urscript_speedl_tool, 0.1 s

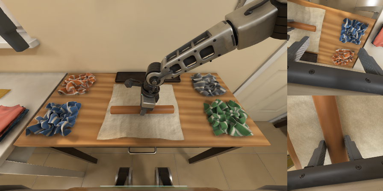R -6 409 264, -21 98 0, -1 0 100, 42. L -274 72 179, 0 100 0, -100 0 0, 110. Base. Head 0 50. Camera 1254, 0 76 65, 100 0 0

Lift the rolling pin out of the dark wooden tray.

speedl(in_tool([-0.003, 0.000, 0.015, 0.00, 0.00, 0.00]), a=5) # right
rq_move(178) # right
speedl(in_tool([0.000, 0.000, 0.000, 0.00, 0.00, 0.00]), a=5) # left
rq_move(0) # left
set_base([0.000, 0.000, 0.00])
set_head([0.00, 0.00])
